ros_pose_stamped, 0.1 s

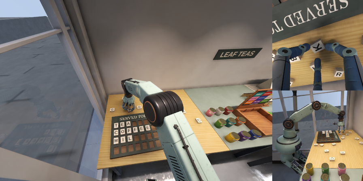R 535 332 47, 0 0 -100, 53 85 0, 43, tips 0 -29 147, 25 15 147, -26 15 147. Base. Camera 62 220 671, 74 9 -66, 12 -99 0
pose: {position: {x: 0.5346, y: 0.3317, z: 0.0465}, orientation: {x: 0.277, y: 0.961, z: 0.002, w: 0.001}}
gripper: {position: 0.0425}
thumb: {thumb_x: 0.0000, thumb_y: -0.0290, thumb_z: 0.1466}
index: {index_x: 0.0254, index_y: 0.0145, index_z: 0.1466}
middle: {middle_x: -0.0256, middle_y: 0.0147, middle_z: 0.1465}
base: {forward: 0.0000, left: 0.0000, turn_left: 0.000}

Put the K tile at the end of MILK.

pose: {position: {x: 0.5345, y: 0.3318, z: 0.0428}, orientation: {x: 0.274, y: 0.962, z: 0.003, w: 0.001}}
gripper: {position: 0.0424}
thumb: {thumb_x: 0.0000, thumb_y: -0.0291, thumb_z: 0.1466}
index: {index_x: 0.0247, index_y: 0.0141, index_z: 0.1459}
middle: {middle_x: -0.0254, middle_y: 0.0153, middle_z: 0.1465}
base: {forward: -0.0002, left: 0.0000, turn_left: 0.000}
